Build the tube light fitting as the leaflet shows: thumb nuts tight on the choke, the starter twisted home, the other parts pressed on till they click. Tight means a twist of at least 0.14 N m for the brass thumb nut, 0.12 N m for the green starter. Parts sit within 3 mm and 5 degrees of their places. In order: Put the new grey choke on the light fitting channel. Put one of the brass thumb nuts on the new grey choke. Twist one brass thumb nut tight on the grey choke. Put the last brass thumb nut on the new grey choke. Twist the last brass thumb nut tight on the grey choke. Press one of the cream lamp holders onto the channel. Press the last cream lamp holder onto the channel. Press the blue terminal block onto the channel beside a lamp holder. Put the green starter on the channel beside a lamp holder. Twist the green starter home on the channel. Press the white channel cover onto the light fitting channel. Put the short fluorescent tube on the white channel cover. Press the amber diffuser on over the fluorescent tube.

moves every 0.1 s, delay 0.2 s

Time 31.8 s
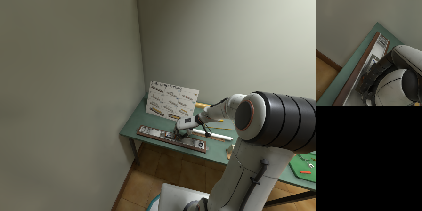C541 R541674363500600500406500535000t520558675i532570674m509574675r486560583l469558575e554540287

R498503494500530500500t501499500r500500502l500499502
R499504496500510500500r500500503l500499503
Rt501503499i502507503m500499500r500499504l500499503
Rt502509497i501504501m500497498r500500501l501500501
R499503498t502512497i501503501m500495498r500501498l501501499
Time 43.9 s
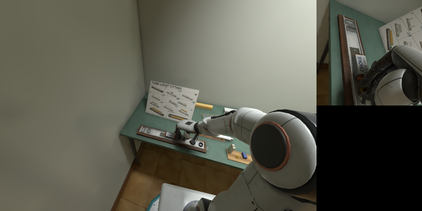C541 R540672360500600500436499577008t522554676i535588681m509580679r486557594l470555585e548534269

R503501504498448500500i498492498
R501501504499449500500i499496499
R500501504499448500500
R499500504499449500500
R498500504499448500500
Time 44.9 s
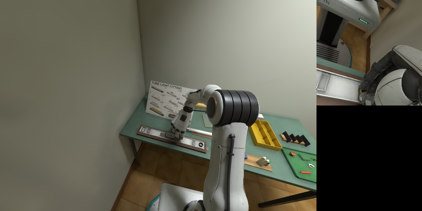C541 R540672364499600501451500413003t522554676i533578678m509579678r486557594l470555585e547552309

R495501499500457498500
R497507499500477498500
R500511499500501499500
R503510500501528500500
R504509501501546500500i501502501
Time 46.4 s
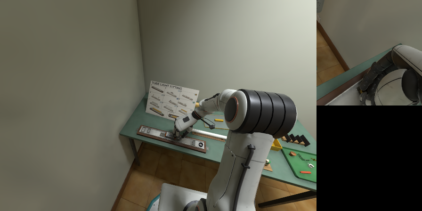C541 R541674363499600500400499492002t522554676i534576677m509579677r486557594l470555585e555543295

R499508494500553499500
R499506494500544499500i502509503
R501499495500523499500
R501495498500499499500i502509503
R502495502500473499500m501500500
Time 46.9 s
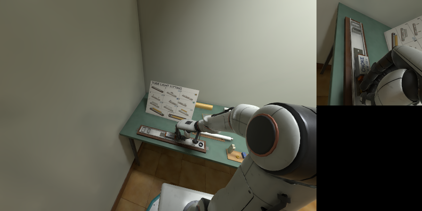C541 R540674361499600500435499576002t522554676i533577678m508579678r486557594l470555585e549534272

R503497504500454499500i499496498m501500499
R503500504500448500500i499493497
R503501504499449500500i499494498
R501501504499449500500
R500500504499448500500
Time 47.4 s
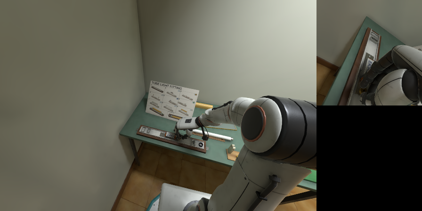C541 R541672361500600501406500533004t522554676i534581678m509579678r486557594l470555585e553537282

R499500504499449499500
R498500504499449499500
R496500503499447499500
R496500502499449499500
R496500502499449499500
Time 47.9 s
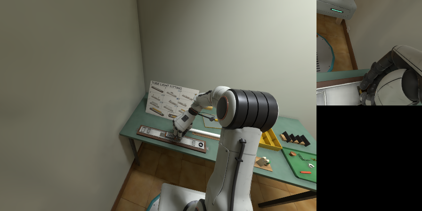C541 R541672364500600501421500439003t522554676i534579678m509579678r486557594l470555585e552549304

R495500501499449499500
R494500499500448498500
R495501499501456498500
R498507499500477499500
R501511499500502499500
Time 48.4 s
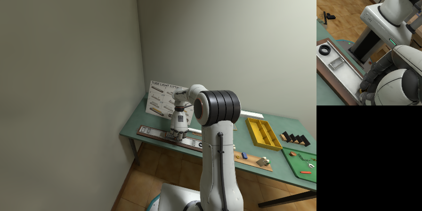C541 R539673365499600500508500400003t522554676i534578678m509579678r486557594l470555585e539553310

R503509500501528500500
R505509501501546500500
R505509500500553501500i501504502
R506509499501554501500i501505502
R506508498501553501500i501506502m500500501
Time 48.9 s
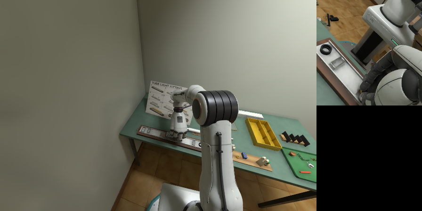C541 R539674365501600499482500402001t522554676i533575677m509579677r486557594l470555585e544554312

R505509497501553501500i501507502
R505508496501554501500i502508503
R504508496501554501500i502508503
R503508495501552500500i502509503m499500501
R502508494501552500500i502509503m499500501
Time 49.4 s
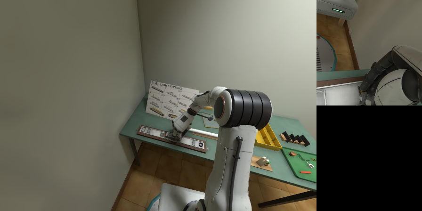C541 R541674364500600499411500454002t522554676i533575677m509579677r486557594l470555585e553548303

R501508494501553500500i502510503
R500508494500552500500m500500502
R499508495500553499500i502511504
R499508495500544499500i502511504
R501508495500524499500i502512504m501503502
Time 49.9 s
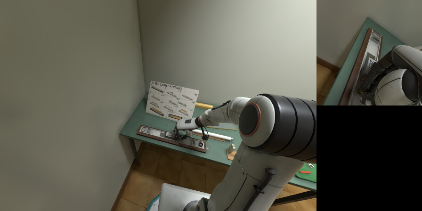C541 R540674362499600500413499550001t522554676i533576677m508578677r486557594l470555585e552537281

hold
R501509498499501499500
Ri502511503
hold
R501506499m500502500
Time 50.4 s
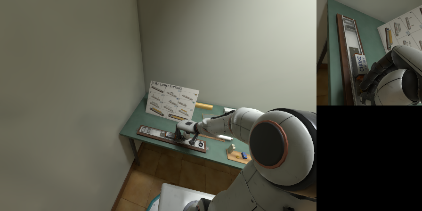C541 R540674361499600501440499580003t522554676i533578678m509578679r486557594l470555585e548534270

R501500499
R501495500499492499500i503510502
R501495502500472499500m500499499
R502497504500455500500i499494498
R503500504499450500500i498491498
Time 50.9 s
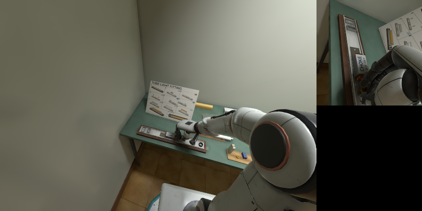C541 R540672360500600500436500577008t522554676i535587681m509580679r486557594l470555585e548534269

R503501504499449500500i498492498
R501501504499448500500
R500501504498449500500
R499500504498448500500
R498500504499448499500
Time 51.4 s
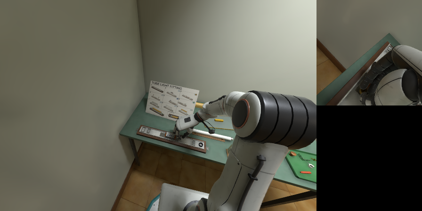C541 R541672362500600501400500494004t522554676i534579678m509579678r486557594l470555585e554542292

R497500503499449499500
R495500502499448499500
R495500502500449499500
R495499501500447499500
R495499500500447499500
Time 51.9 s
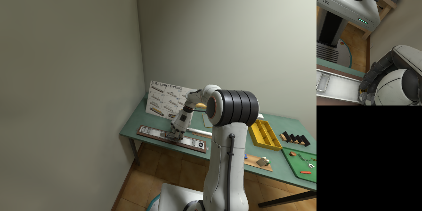C541 R540672364499600500450500413004t522554676i534579678m509579678r486557594l470555585e547552309

R495501499500457499500
R497508499500477498500
R500511499500501498500
R503509500501528500500
R505509500501546501500
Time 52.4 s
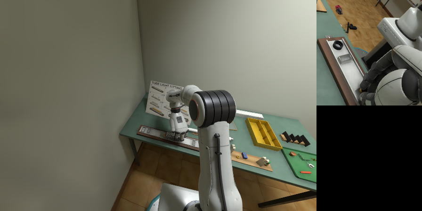C541 R538673365500600499528499404003t522554676i533578677m509579678r486557594l470555585e536553310

R505508500500553501500
R505508499500555501500i501505502m500500501
R505508498501553501500
R505508497502553501500i501506503
R505508496501553501500i501507503
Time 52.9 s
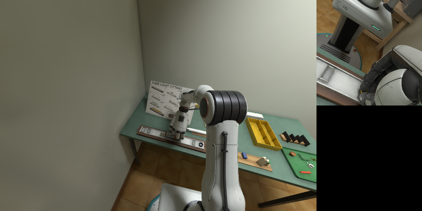C541 R540674365501600499453499412002t522554676i533575677m509579677r486557594l470555585e547554311

R505508496501553501500m500500501
R503508495501552500500i502508502
R502508494501553500500i502508502m499500501
R501508494500553500500i502508503
R501508494500553500500i502509503
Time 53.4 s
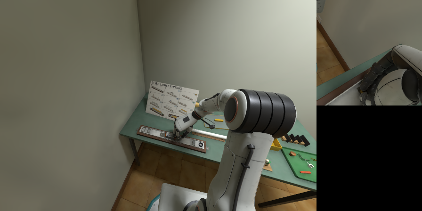C541 R541674363500600499400500491002t522554676i533576677m509579678r486557594l470555585e555543295

R499508495500553499500
R499505495500544499500i502510503
R501498495500524499500m501501502
R501494498500499499500
R501495502500472499500m501500500
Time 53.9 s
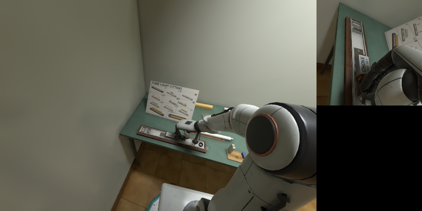C541 R540674361499600500439499579003t522554676i534579678m508579678r486557594l470555585e548534269

R503498504500455499500i499495499m500500499
R504500505500449500500i499493498
R503500505499448500500i499494498m500500499
R501500504498447500500
R500500504498448500500
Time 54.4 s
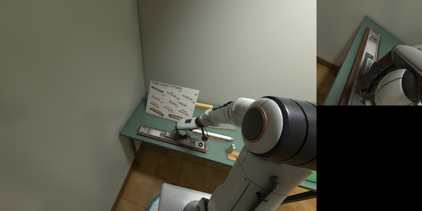C541 R541672361500600501406500534004t522554676i534581679m509579679r486557594l470555585e552537282

R499501504499449500500
R498501504499448500500
R497500503499448499500
R496499502499448499500
R495499501499448499500
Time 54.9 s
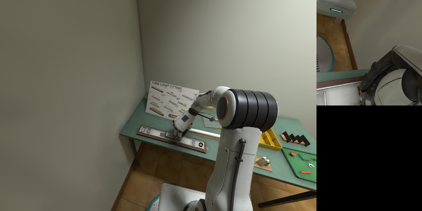C541 R541672364499600501420500439003t522554676i534579678m509579678r486557594l470555585e552549304

R495500501500448499500
R494500500500447499500
R495501499500457498500
R497507499501476498500
R501510500501502499500
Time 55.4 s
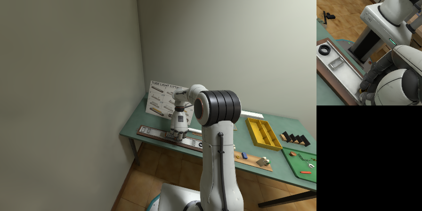C541 R538673365499600499517500401003t522554676i534579678m509579678r486557594l470555585e537553310

R503509500500529500500
R505509500500546501500
R505508500501552501500i500503502
R506508499501553501500i501505502
R505508498501553501500
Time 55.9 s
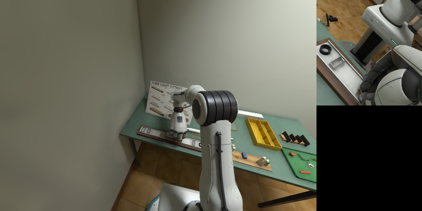C541 R539674365501600499491499400001t522554676i533575677m509578677r486557594l470555585e541554312

R505508498501553501500i501507502
R505508497501552501500m499501501
R504508496501553501500i502508503
R503508495501553500500
R502508494501554500500i502508503
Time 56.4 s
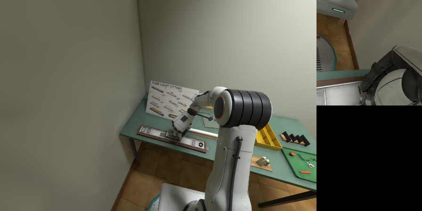C541 R541674364500600499411500454002t522554676i533576677m509579677r486557594l470555585e553548303

R501508494501552500500i502509503m500500501
R500508494500552500500
R499508495500552499500i502510503
R499508495500544499500i502510504m501500502
R501508495500524499500i502511504m501501502
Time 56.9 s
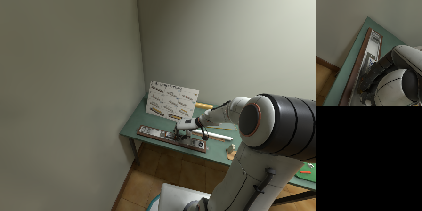C541 R540674362499600500413499550002t522554676i533576677m508578678r486557594l470555585e552537281

Ri502511504
hold
Ri502510502
R501506499
R500499498i502510502
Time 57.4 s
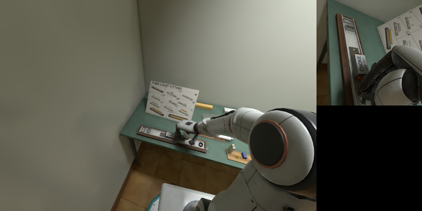C541 R540674361499600501440499580003t522554676i533578679m509579679r486557594l470555585e548534270

R500494500499492499500m499501500
R501495502500472499500i501502501m499500499
R503498504500455500500i499493499m500500499
R503500504499449500500i498492497
R503500504499448500500i498494498
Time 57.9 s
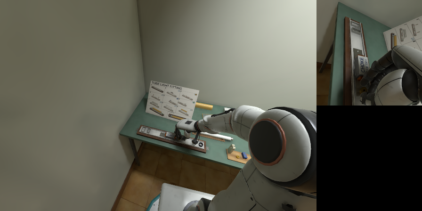C541 R540672361500600501426500567008t522554676i536587680m509579679r486557594l470555585e549534272

R502500504498448500500
R500500505498449500500i500499500
R499500505499447500500
R498501504499448500500
R497500503499449499500
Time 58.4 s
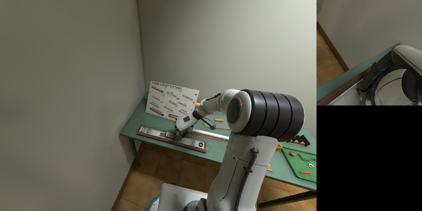C541 R541672363500600501403500474004t522554676i533579678m509579678r486557594l470555585e554544296

R496500502499449499500
R495499501500448499500
R495499501500448499500
R495499500500449498500
R495502499500456498500
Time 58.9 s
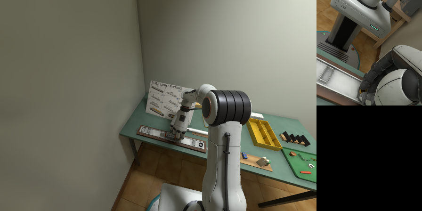C541 R540672365499600500469500405003t522554676i534579678m509579678r486557594l470555585e545553310

R497508499500476499500
R501511499500502499500
R503509500501529499500
R505508501501546500500i501502501
R506508500501553501500i501504501
